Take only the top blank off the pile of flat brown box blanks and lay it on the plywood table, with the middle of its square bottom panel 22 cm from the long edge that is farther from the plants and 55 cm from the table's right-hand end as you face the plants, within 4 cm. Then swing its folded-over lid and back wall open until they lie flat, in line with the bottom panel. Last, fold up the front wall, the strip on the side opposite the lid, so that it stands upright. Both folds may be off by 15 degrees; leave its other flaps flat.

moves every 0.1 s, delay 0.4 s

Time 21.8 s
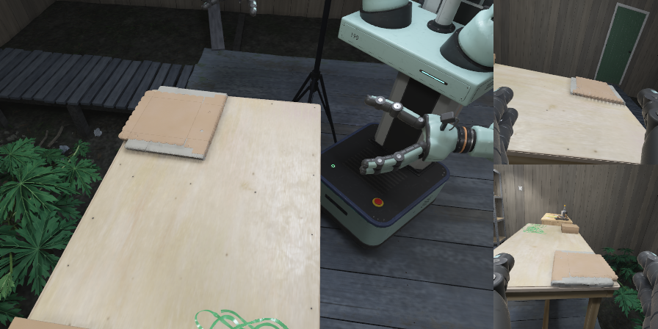C548 R481635563470507405405495530152t500408677i515590678m485590678e536549617 L572638401403509521518472594152t500592677i515409678m485409678e662546391

hold
R500503500 L500503500
R500509500e500509500 L500509500e500509500
R500518500e500518500 L500518500e500518500
R500525500e499524500 L500524500e500524499
R500526500e498525501 L500526500e499526498
R500523500e500523501 L500523500e499523499
R500521500e501521500 L500521500e500521500
R500518500e501519499 L500518500e501518502
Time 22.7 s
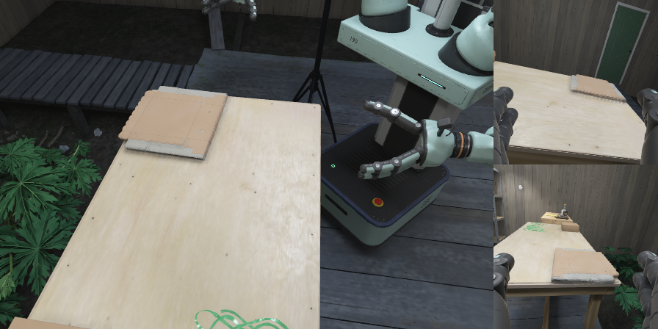C548 R481641563470507405405495530152t500408677i515590678m485590678e536553617 L572643401403509521518472594152t500592677i515409678m485409678e661550391

R500513500e502514498 L500513500e502514503
hold
hold
hold
hold
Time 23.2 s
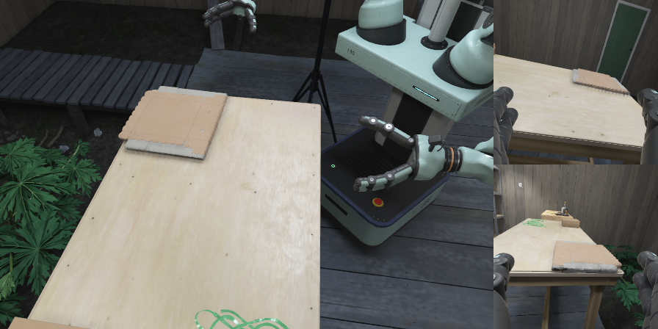C548 R481652563470507405405495530152t500408677i515590678m485590678e535565617 L572655401403509521518472594152t500592677i515409678m485409678e661562391

hold
R499500493501500499500t500501500i500499500m500499500
R496500483502500498500t500504500i500496500m500496500
R493501468504501497500t500508500i500492500m500492500
R491502457506501496500t500510500i500491500m500491500
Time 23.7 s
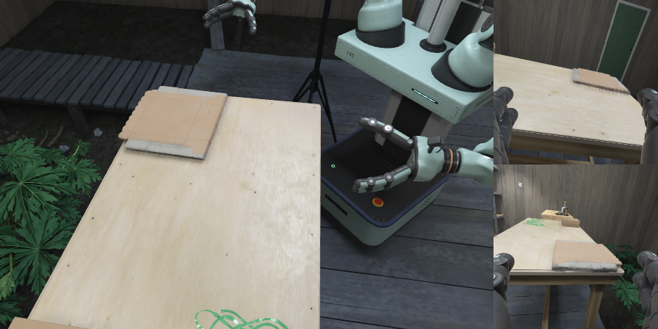C548 R481653563470507405405495530152t500408677i515590678m485590678e536567617 L572655401403509521518472594152t500592677i515409678m485409678e662563391

R490501450508501495500t500510500i500490500m500490500
R489501448508502494500t500509500i500490500m500490500
R489501448508502494500t500507499i500491499m500491499
R489502447508502494500t500506499i500497499m500497499
R488501447509502495500t500499500i500499500m500499500
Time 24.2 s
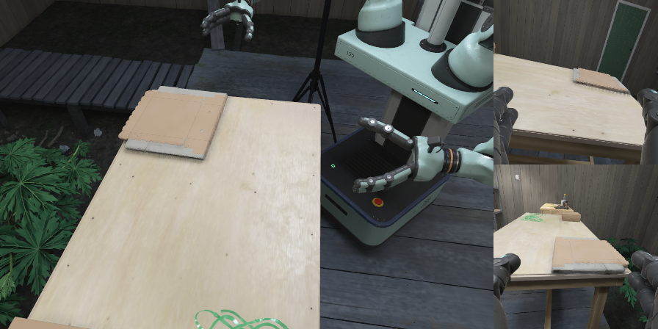C548 R478654549470514406405497530140t500418677i515581679m485581679e534563610 L572655401403509521518472594152t500592677i515409678m485409678e662563391

R489501447509502495500t500508502i500490501m500490501
R489502447508501494500t500498500i500499500m500499500
R488502447508502494500t500501500
R488502447508502495500t500498499
R489501447508502495500
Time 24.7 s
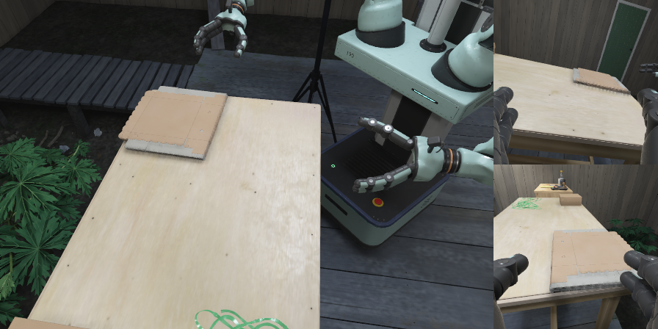C548 R472655521470530410406503533123t500426677i515572678m485572678e532555592 L572655401403509521518472594152t500592677i515409678m485409678e662563391

R489501447508502494500
R488501447508502495500
R487502448508501495500
R485504449507501496500
R479507452505502497500
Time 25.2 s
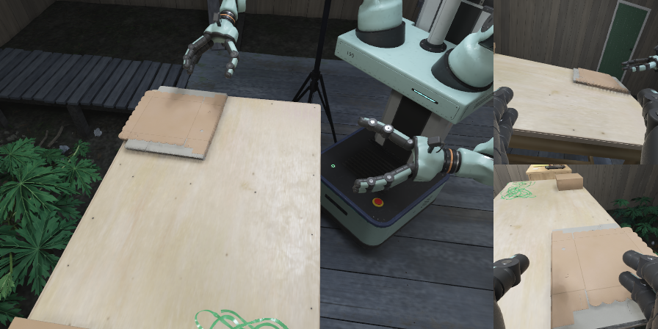C548 R466657493472545415407508535120t500428677i515570678m485570678e531551574 L572655401403509521518472594152t500592677i515409678m485409678e662563391

R474511455503501498500
R470514459
R468515462
R469515465500501501500
R472515468
